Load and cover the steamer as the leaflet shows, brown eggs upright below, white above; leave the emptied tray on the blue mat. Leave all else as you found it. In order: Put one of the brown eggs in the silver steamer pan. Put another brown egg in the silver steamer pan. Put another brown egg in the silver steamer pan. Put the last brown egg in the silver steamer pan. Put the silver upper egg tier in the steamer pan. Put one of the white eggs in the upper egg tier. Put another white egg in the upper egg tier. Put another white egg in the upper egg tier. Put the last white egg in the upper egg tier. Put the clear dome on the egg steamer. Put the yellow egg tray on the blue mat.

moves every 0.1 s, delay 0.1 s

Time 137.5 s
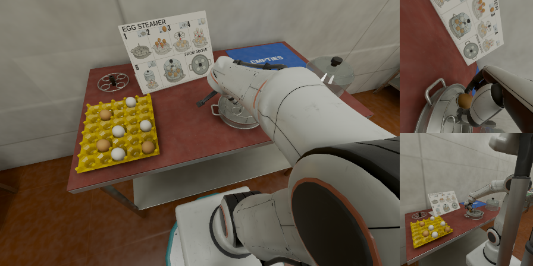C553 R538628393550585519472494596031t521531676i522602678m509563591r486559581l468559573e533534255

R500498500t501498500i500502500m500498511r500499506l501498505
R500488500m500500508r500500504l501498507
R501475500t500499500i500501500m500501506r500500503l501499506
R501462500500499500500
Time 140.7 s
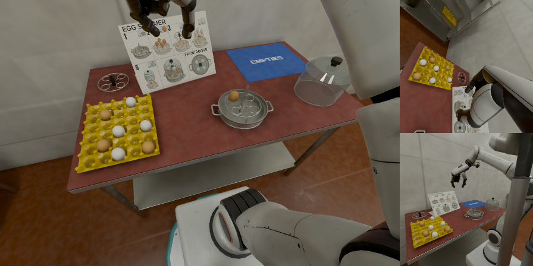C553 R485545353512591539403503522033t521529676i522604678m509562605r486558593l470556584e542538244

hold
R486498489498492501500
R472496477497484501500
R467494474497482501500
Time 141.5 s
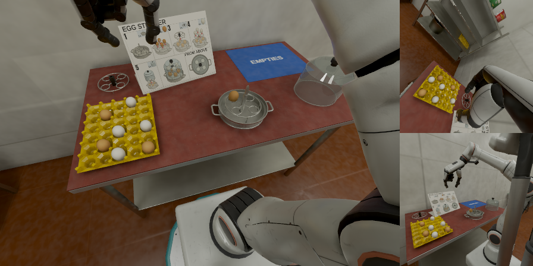C553 R463544337496594535401502484033t521529676i522604678m509562605r486558593l470556584e543536251

R474524481497485501500
R482535487497489501500
R491540493498494502500
R497544497499497502500
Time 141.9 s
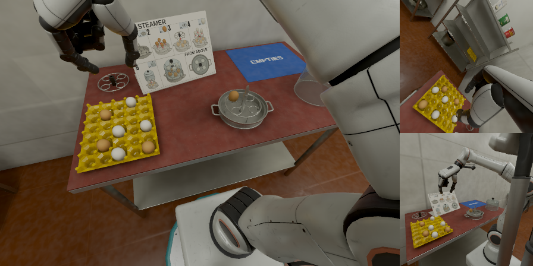C553 R454557331490595531405501467033t521529676i522604678m509562605r486558593l470556584e546536251

R500544500
R501545501
R502544500499499500500
R501541500
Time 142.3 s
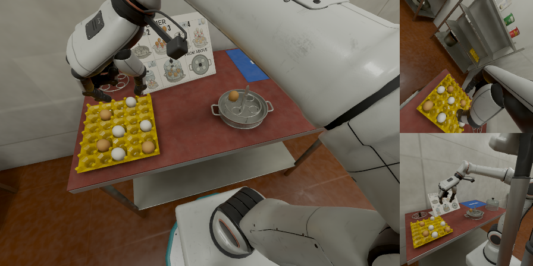C553 R454577330489595530406500466033t521529676i522604678m509562605r486558593l470556584e549538246

R501526500
hold
hold
hold
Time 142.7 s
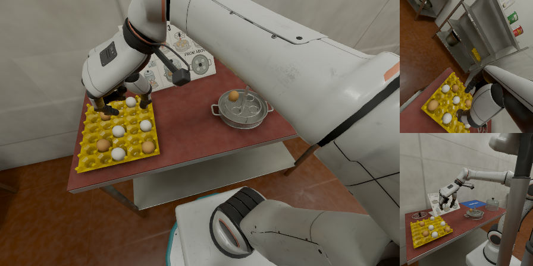C553 R454584330489595530406500466033t521529676i522604678m509562605r486558593l470556584e550539245

hold
R498511502
R496523505500499500500
R495536506
R495543505501499501500
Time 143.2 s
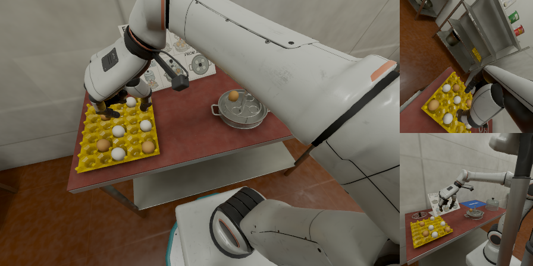C553 R453590332489595530406500465033t521529676i522604678m509562605r486558593l470556584e549538247

R498545503
R502543500500499501500
R505541497
R506539496
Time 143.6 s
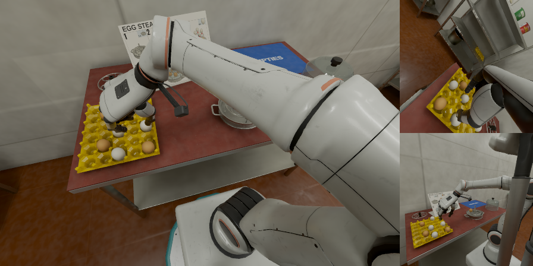C553 R452610332488595529407500464033t521529676i522604678m509562605r486558593l470556584e548538247

R506530495501499500500
R505520496
R503510498
R502503499
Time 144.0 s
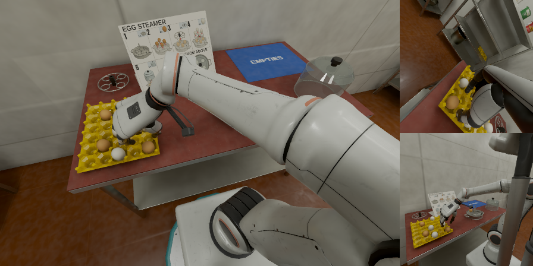C553 R454622331488595530407500463033t521529676i522604678m509562605r486558593l470556584e549538246

hold
hold
R501508500
R501516500499500500500
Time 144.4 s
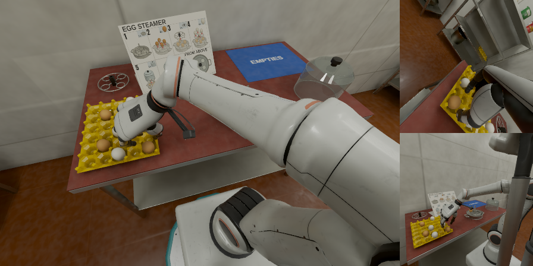C553 R454622330488595530407500463033t521529676i522604678m509562605r486558593l470556584e549538246

R501519500
R500517500t500502500i500498500
R501516500t500508500i500492500
R501513500t500501500i500499500
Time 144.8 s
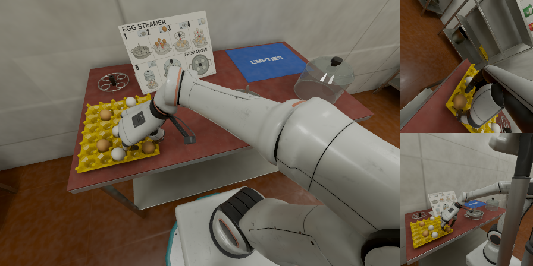C553 R454631330488595529407500463031t521530676i522603678m509562605r486558593l470556584e547537249

R501508500t500505499i500495499m500500499r500500499l500500499
Rt500502500i499496500m500500501r500500501l500500501
Ri499496500
Rt500498500i500497500l501500501
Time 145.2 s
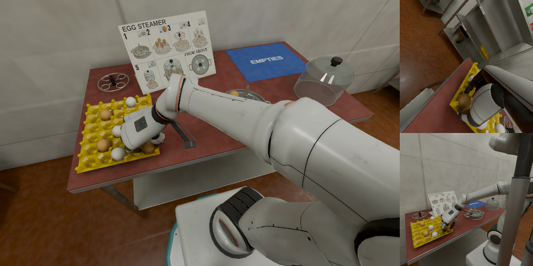C553 R454633330488595529407500463024t521534676i521598678m509561605r486557593l469556585e546537249

Rt500501500i500499500
Rt501505499i501495499m500500498r500500498l501500498
Rt501510498i501492498m500499495r500500496l501500496
Rt501510498i501491498r500500496
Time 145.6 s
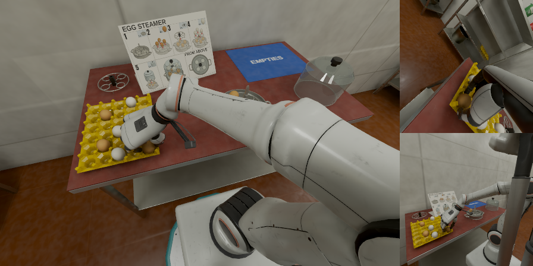C553 R454633330488595529407500463023t521534676i522596678m509561604r486557593l470556584e546537249

Rm500500495r500500496l501501496
Rm500500495r500500496l501501496
Rm500500495r500500496
R500499500m500500496r500501496l500500497
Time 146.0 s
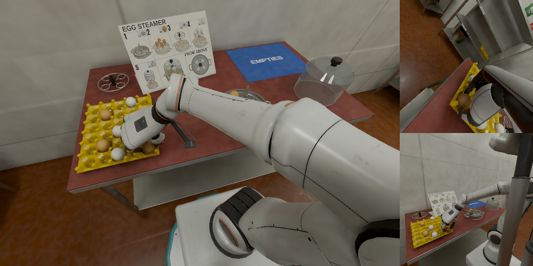C553 R454633330488595529407500463022t521535676i522595677m509561597r486557587l471557579e546537249

R500491501m500500496r499501496l500500497
R500480501m500500496r499501496l500501497
R498468503500501500500
R496460505499502500500m500501497r500501497l500501498
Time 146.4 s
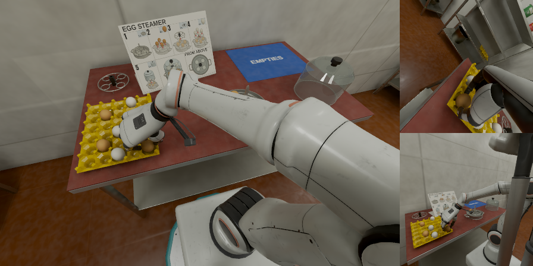C553 R454628331488595529407500463022t522535676i522595678m509561592r486558583l470557575e548538247

R504460512499504500500
R517467520499506500500m500502498r500502498l500501498
R530480527498507500500
R538495530497507500500
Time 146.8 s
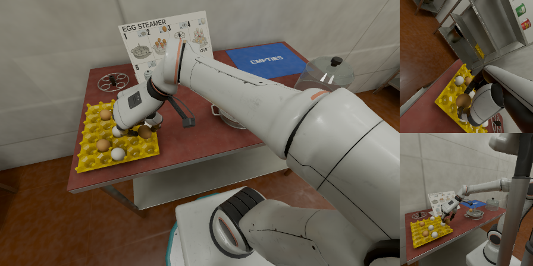C553 R458612337489595529405498469023t522535676i522596678m509563589r486560580l469559573e545538245

R542504531498507499500m500501500r499502499l500501500
R543504531498508499500
R543504530498508499500
R545504529498508498500
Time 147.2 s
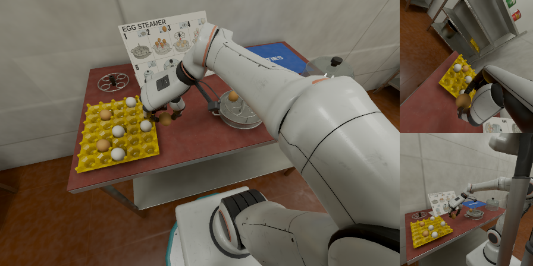C553 R476612350491596526402496480023t522535676i522596678m509564589r485561579l468560572e536536246

R546504526498508498500
R546504524499507498500
R548505523499508498500
R550505522498508498500
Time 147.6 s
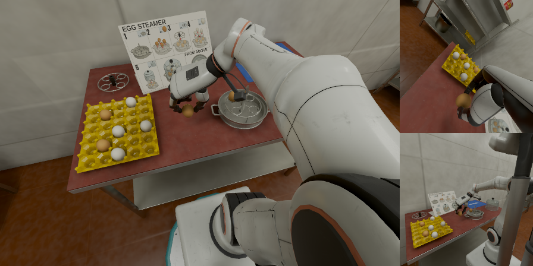C553 R495614361493597525401496491023t522535676i522596678m509564589r485561579l468560572e530535253

R550504519498508499500
R549504516498508499500
R550504515498508498500
R550504514498507498500
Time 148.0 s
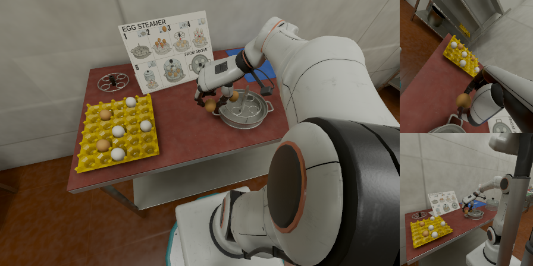C553 R516615368495597523400495503023t522535676i522595678m509564589r485561579l468560572e529533262

R549504514498507498500
R545504512498507499500
R534507508498506499500
R519510503499504498500
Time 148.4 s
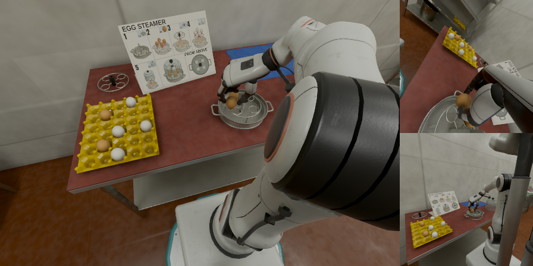C553 R537617374497598520401495513023t522535676i522595678m509564589r485561579l468560572e531533271

R508509500500503498500
hold
hold
hold
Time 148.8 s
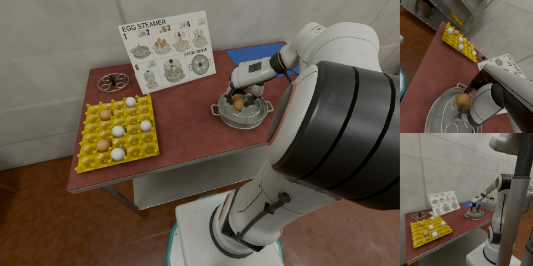C553 R540620374499598519401496516023t522535676i522596678m509564589r485561579l468560572e531533271

R501507500501500500500
R501514500501500501500
R500516499501500502500
R500512499t500507499i501494499
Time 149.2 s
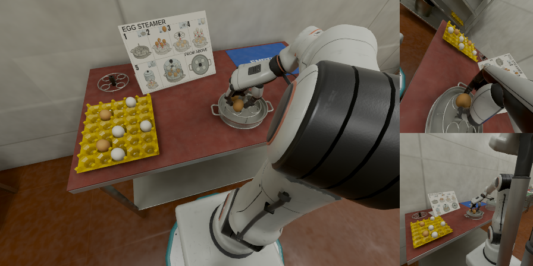C553 R540624374498598520401495516023t522535676i522595678m509564589r485561579l468560572e532533273

R500507499t500502500i500498500
R500503500t500499500i500501500
Rt500498500i500501500
Rt500498500i500502500
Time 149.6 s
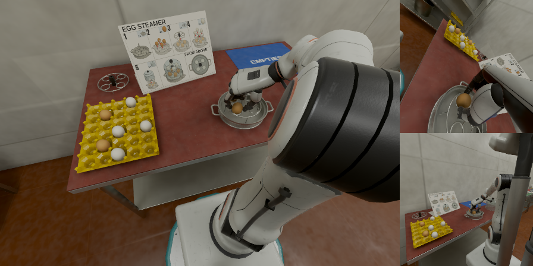C553 R540626374498598521402494516025t521534676i521597678m509564589r485561579l468560572e532533273

Rt500497500i500502500
Rt500497500i500503500
Ri500504500m500499505r500498503l501498503
Rt500498500m500499508r501496505l501498504
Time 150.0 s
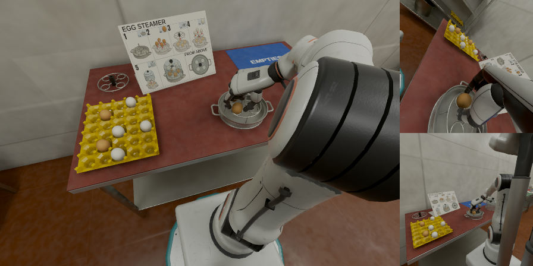C553 R540627374498598521402494516030t521531676i521601678m509563590r485561580l468559573e532533273

R500498499t500498500i500503500m500499508r500497509l501497508
R500489500i500502500m499500509r500500506l501499504
R500477501m499499508r500500504l500500502
R500465504501499500500i500501500r500500503l500500502
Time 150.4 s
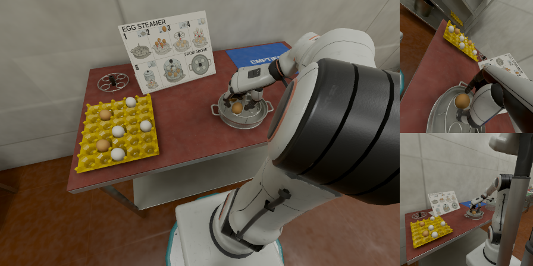C553 R540622375498598521402494516033t521529676i521604678m509562602r486558588l469557579e532533272

R496459507502498500500r500500503
R481465503502496500500m500500501r500500503l501500502
R464477497503496500500r500500503l501500502
R454490492504496499500r500499502l501500502
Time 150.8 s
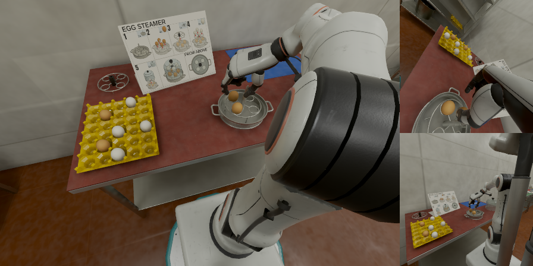C553 R532607376497597524401494512033t521529676i521605678m509561605r486558592l469557582e529533267

R450500489504496500500m500501501r500499502
R448505487504495501500l500499501
R448505487504495501500l500499501
R449505487504496501500
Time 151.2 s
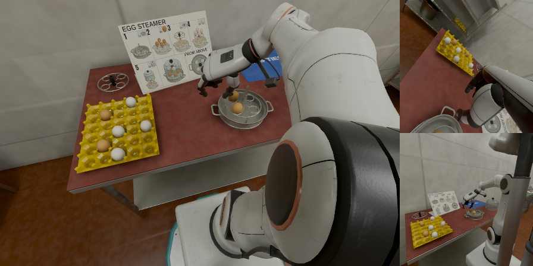C553 R510608371497596529400495505033t521529676i521605678m509562605r486557594l469556584e529534256

R448505487504496501500l501500501
R448505486504495502500
R450505485504495502500
R451505484504496502500
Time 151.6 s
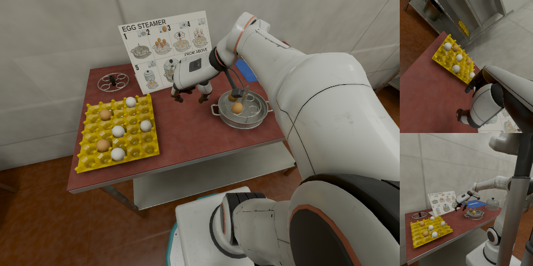C553 R488611366496594534400496498033t521529676i521605678m509562605r486557594l470556585e533536248

R450504483504496502500
R450505481504495501500
R451505480504495502500
R451506479504495502500
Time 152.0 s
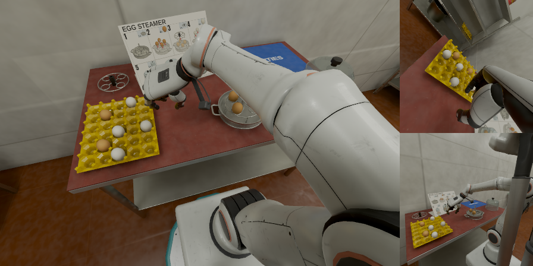C553 R466613359494592539400497492033t521529676i521605678m509562605r486557594l470556585e541537247

R452505479504495502500
R452506477504495502500
R453506476504495502500
R454506476503495502500
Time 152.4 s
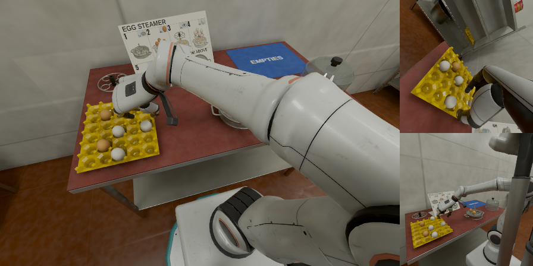C553 R445615350492590543401498486033t521529676i521605678m509562605r486557594l470556585e546536253

R453505475503494502500
R453506474504494502500
R453505474504495502500
R456505475503495502500
